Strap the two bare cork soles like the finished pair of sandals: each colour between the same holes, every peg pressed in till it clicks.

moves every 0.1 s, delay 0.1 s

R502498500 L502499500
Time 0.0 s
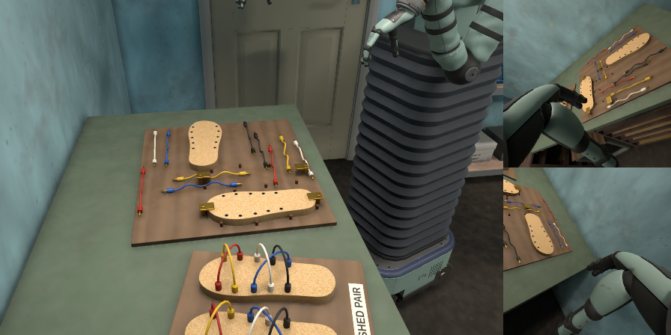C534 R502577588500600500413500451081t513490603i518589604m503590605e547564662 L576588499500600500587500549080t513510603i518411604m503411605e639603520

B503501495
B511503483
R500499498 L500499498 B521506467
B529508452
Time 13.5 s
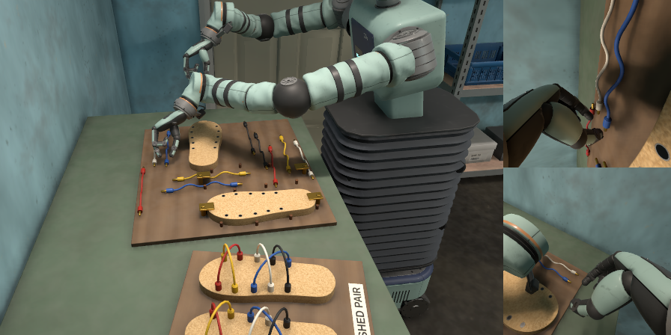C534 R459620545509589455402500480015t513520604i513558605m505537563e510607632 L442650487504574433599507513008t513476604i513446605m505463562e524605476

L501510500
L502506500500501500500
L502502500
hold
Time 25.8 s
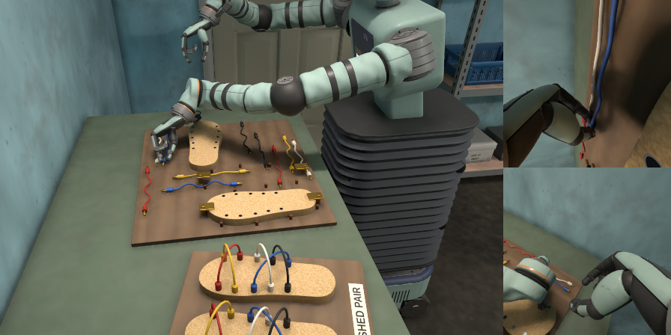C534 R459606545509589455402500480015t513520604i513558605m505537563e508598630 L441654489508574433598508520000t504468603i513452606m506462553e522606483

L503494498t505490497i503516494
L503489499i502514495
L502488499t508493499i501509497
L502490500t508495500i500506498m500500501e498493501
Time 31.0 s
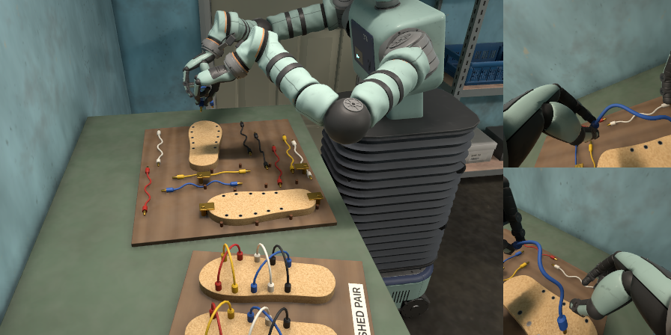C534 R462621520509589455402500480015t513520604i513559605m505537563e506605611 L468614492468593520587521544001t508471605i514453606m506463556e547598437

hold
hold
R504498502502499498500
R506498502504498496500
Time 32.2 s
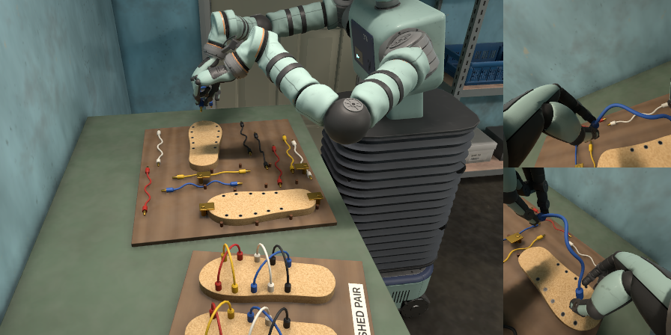C534 R470626520527593473406519473013t513521604i513557605m505537563e506601606 L468614492468593520587521544001t508471605i514453606m506463556e547598437

R501500501500500500500t500503500i500496500
Rt500503500i500496500
Ri500496500
Rt500503500i500496500
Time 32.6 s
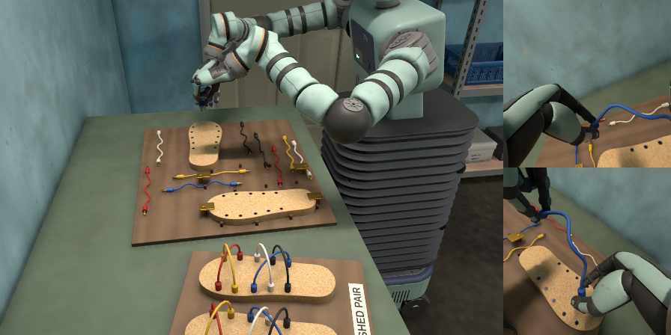C534 R470627520527593473406519473007t513525604i513552605m505537563e506602606 L468614492468593520587521544001t508471605i514453606m506463556e547598437

Rt499503500i500496500
Ri500496500
Rt500503500i501496500
Rt501500500i500499500
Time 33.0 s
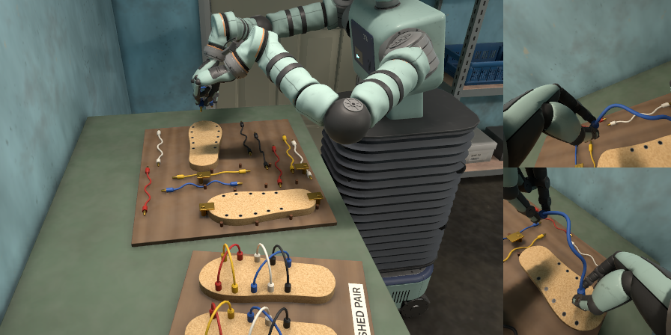C534 R470627520527593473406519473003t512527604i513549606m505537563e506602606 L468614492468593520587521544001t508471605i514453606m506463556e547598437

Rt501504499i501496498m500500499
Rt501508498i501492497m500500497
R500500501498501500500t500509497i501492497 L502501501503500500500
R498501500496501500500i501492497m500500497 L503505502506499500500
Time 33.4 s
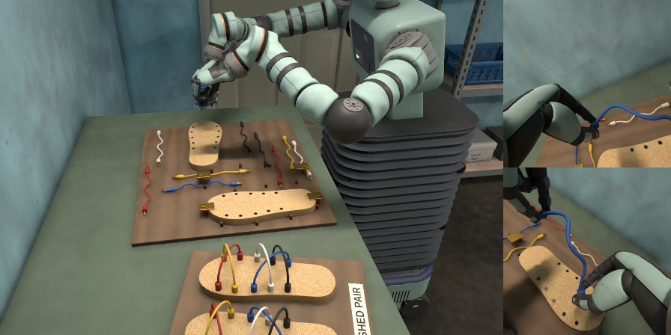C534 R470627520527592472406519473001t513528604i513547605m505537560e506602606 L468614492468592521587520545001t508471605i514453606m506463556e548599437

R495504499493502501500m500500497 L504510502510498500500
R493507498490503501500t501508498 L505514502514497499500
R492508497489503501500m500500497 L505516503516497499500
R491508497488504502500 L505518503517497499500
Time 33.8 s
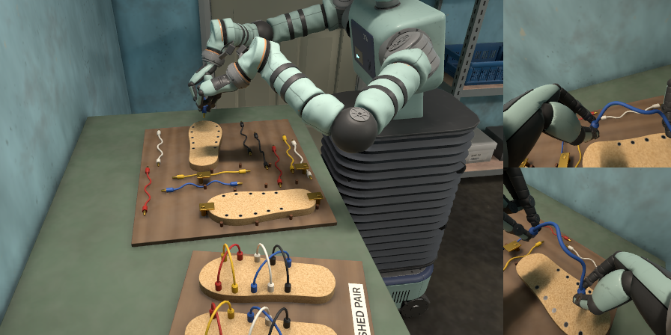C534 R466630518525588459404515475001t512528604i514547605m505537557e507608609 L469620493468587538585510551001t508471605i513453606m506463556e552604434

R491508497488504502500 L506519503517496500500
R491508497488503502500m500500498 L507519503517495501500
R491509497488503502500 L506519503517494501500
R492510496488503502500 L506519503517494501500
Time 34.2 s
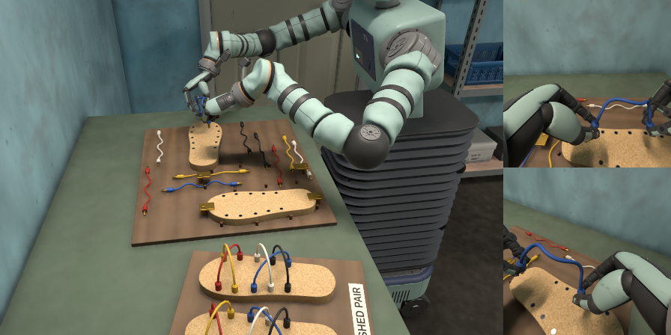C534 R461634516520580443403508477001t512528604i514547605m505537555e510616610 L471629495463574557581495558001t509471605i513453606m506463556e559613433

R491509496488502502500m500500498 L506519504517494501500
R491509497488502502500 L506519504517493501500
R493510498489502502500 L506518503514494502500
R495510498492502501500 L505516503511495502500e513518505
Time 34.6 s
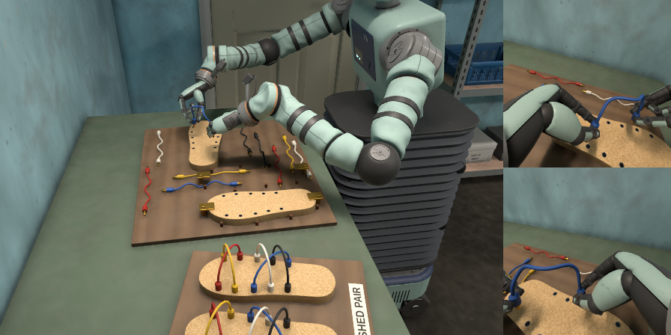C534 R457639513516569429402502479001t512528604i514547605m505537553e514624611 L473638496456557570576482563001t509471605i513453606m506463556e567624434

R497508499495501501500 L503513503507497501500
R499507501 L502509502
R501504501499501500500 L501504501500499500500
L501500501
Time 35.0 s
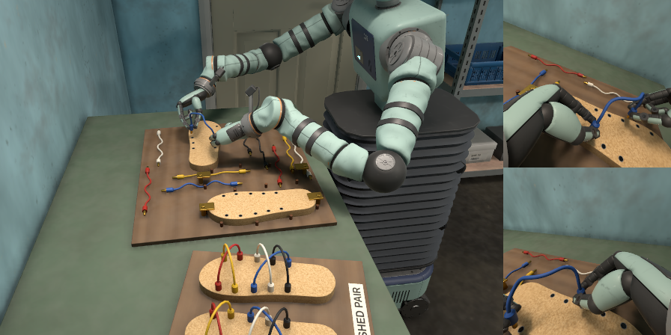C534 R456643513514566426402500481001t512528604i514547605m505537553e515626610 L474642497453552572574478564001t509471605i513453606m506463556e570628435

L501499501
hold
hold
R501499501499500499500t502510497m500501499 L501499500501500502500
R501500501498499498500 L502500500502499504500t502492498m500500501
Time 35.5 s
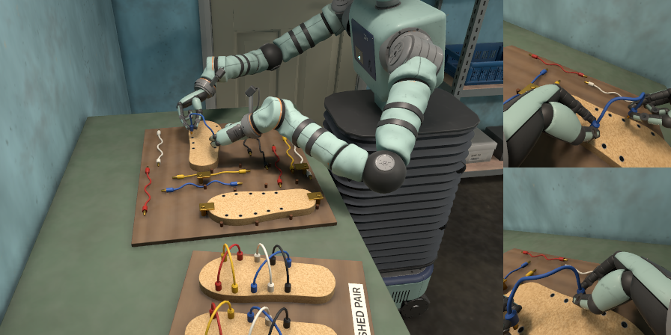C534 R456643513514565426402500481001t512528604i514547605m505537553e516626610 L474643497453552571574478564001t509471605i513453606m506463556e570629436

R501501500497499496500 L502501501503499506500
R501501500496500495500 L502502501504499508500
R501502500497500496500t502510497 L502503500503499508500
R501503501498500497500 L502504500502499506500
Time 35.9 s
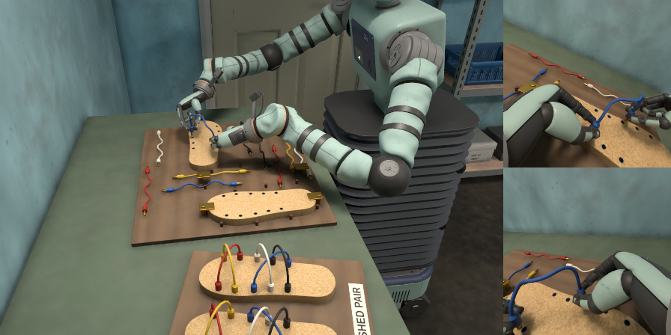C534 R456644512518561423402505480002t513528604i514547605m505538552e516627610 L474644497448545573575482564001t509471605i513453606m505463557e574633437

R501503501498500498500 L501504501502499503500
R501503501 L501503501
R501502502 L501502501500500501500
R501501501 L501501501t503496499i501504498
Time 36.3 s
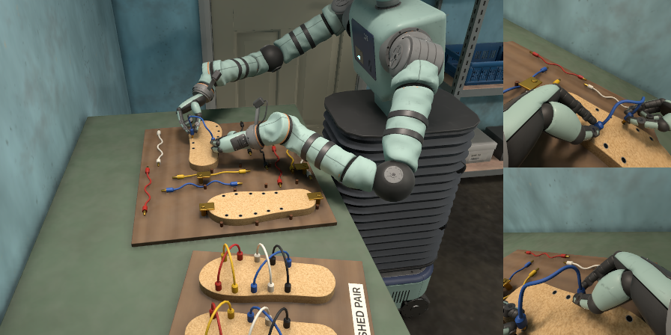C534 R456646512520559422402507480001t513529604i514547605m505538552e516628609 L474646496445540573575484565000t510467604i514458605m505463557e577637439

Lt503496499i501505498m500500499
Lt503495499i501506498
Lt502493498i501507498m500500498
Lt502492497i501508497m500500498
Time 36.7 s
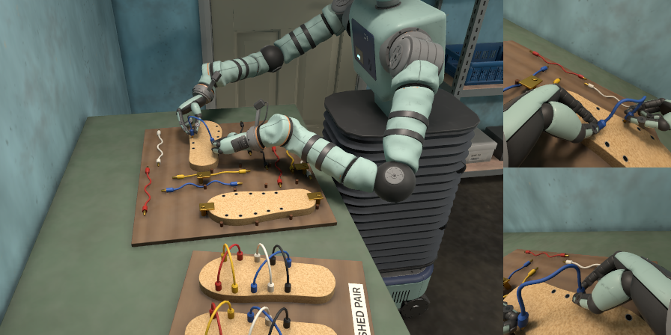C534 R456646512520559422402507480001t513529604i514547605m505538552e516628609 L474646496445539573575485565000t512467604i515458605m506463556e577637439

Lt502491497i501509496m500500498
Lt502490497i501510496m500499498
Lt502497499i501502499
Lt502498499m500500501
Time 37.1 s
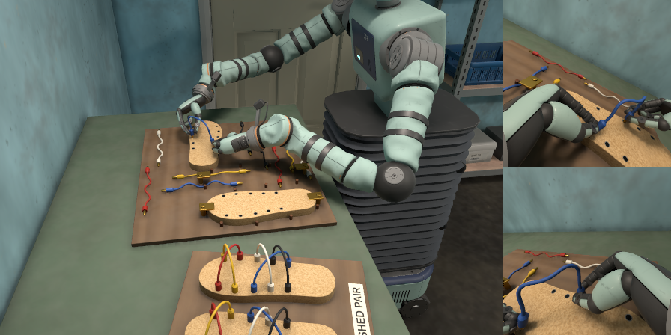C534 R456646512520559422402507480001t513529604i514547605m505538552e516628609 L474646496445539573575485565000t511466604i514459605m506463553e577637439

Li501502499m500501502
Lm500501503
hold
L501498500
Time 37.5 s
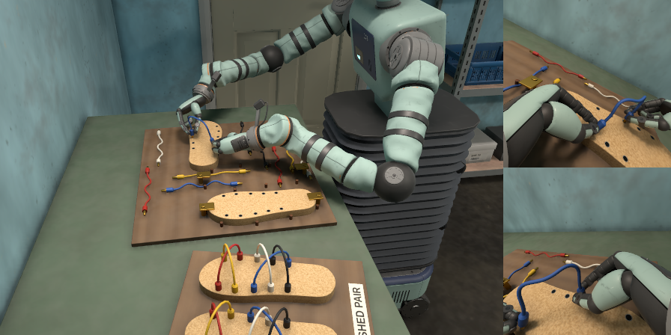C534 R456646512520559422402507480001t513529604i514547605m505538552e516628609 L474646496445539573575485565000t512467604i515458605m506463556e577637439

R501497501 L502497499m500500501
R501493501501500501500 L504495497t501500500i500499500m500500502
R502488501503499502500 L506493494t501507500i499491501m500500503
R502481501505498503500 L508489492499500499500t500513501i498484501m500500505
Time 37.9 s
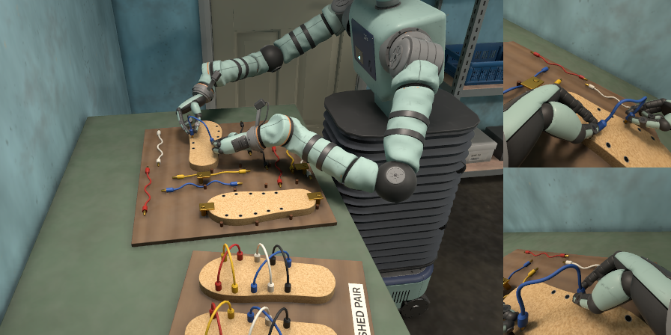C534 R456645512520560423402507480001t513529604i513547605m505538552e516626609 L475645495445539573575485565000t512467604i515457605m505463557e579636437

R502476502508497505500 L509485491498500499500t500513500i498484500
R502473502511496507500 L506481494495501498500t500509500
R502472502513495509500 L502479498492501496500e485474487
R501472502513495510500 L499478501489501494500t501501500i500499500e478471490
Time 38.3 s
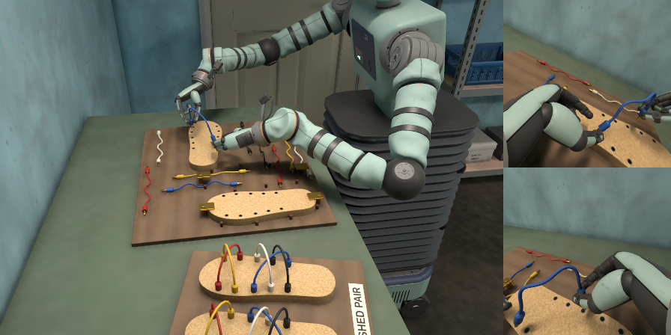C534 R456635513518572433403501475001t513529604i513547605m505538552e511618609 L478639491446545571575486565015t512480604i513441605m506463562e577627432

R502472502513495510500 L498477503486502492500
R503471502513495511500 L498477504485502492500i500501500
R503472502513496511500 L498477504484502492500
R503474502512497510500 L498477504484502491500
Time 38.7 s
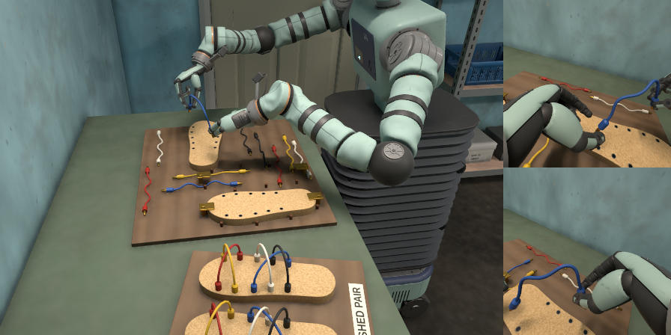C534 R456624514509586450406491467001t513529604i513547605m505538552e507607607 L477630492454565561575491566016t513481604i513441605m506463562e566615430

R503477502511497509500 L497477505484501491500
R502482502508498507500 L497479505485501492500
R501487501505499505500 L497481504486501492500
R501492501503499503500 L498484503488500494500
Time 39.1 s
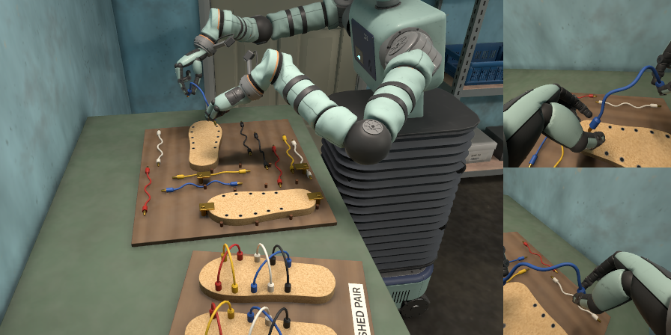C534 R457615515499593464409484462001t513529604i513547605m505538552e506600606 L476622493465583544576497565016t513481604i513441605m506463562e553604434

L500488503492500496500
R502497501 L501492503496500498500
L500496502498500499500
hold
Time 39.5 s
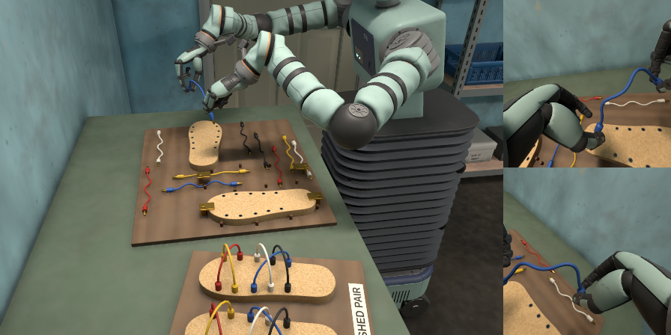C534 R457614515498594466409484461001t513529604i513547605m505538552e506600605 L475618493470589535575500566016t513481604i513441605m506463562e549600436

hold
hold
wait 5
L501498501499502499500
L500498500497505497500
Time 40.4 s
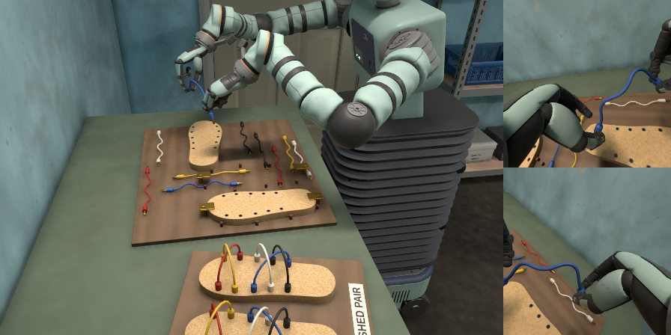C534 R457614515498594466409484461001t513529604i513547605m505538552e506600605 L475619493470589535576500565016t513481604i513441605m506463562e549600436

L498499500495508494500
L497500501494510492500
L496503502493510492500
L497505502493509494500
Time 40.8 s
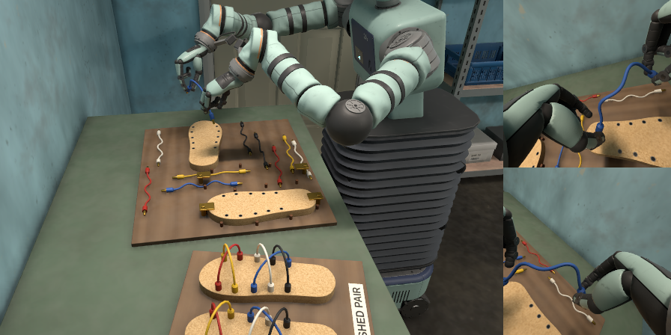C534 R457614515498594466409484461001t513529604i513547605m505538552e506600605 L474619493484594531583496555016t513481604i513441605m506463562e547598437

L498506503496507496500
L499507503498504498500t500498500i500502500
Rt500510496 L501505502t500496500i500505500
L501502502
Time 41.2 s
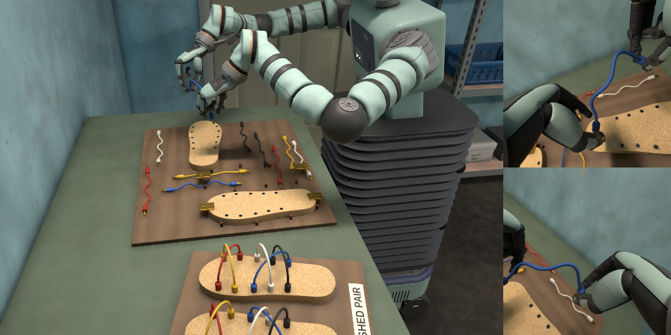C534 R457614515498594466409484461001t513529604i513547605m505538552e506600605 L473623493492596526588495548014t513480604i513442605m506463562e546600439

Lt500497500i500505500
Lt500497500i500505500
Li500505500
Lt499497500i500505500
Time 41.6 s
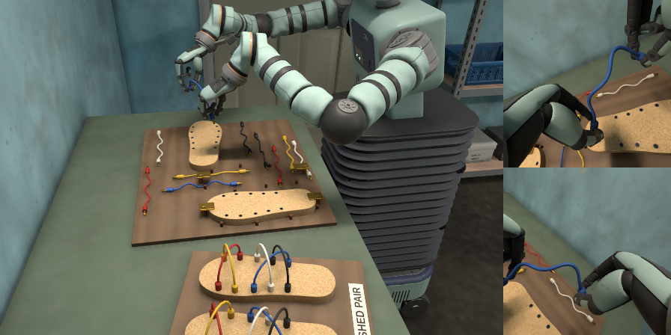C534 R457614515498594466409484461001t512529603i513548605m505538552e506600605 L473624494491596526588495548007t513476604i513448605m506463562e545600439

Lt500497500i501505500
R501499501t502509497 Lt500497500i501505500
R501502501498500499500 L502500501502499501500t500497501i501506500
R501506501496501497500 L502503502504498503500t500498499i500504498
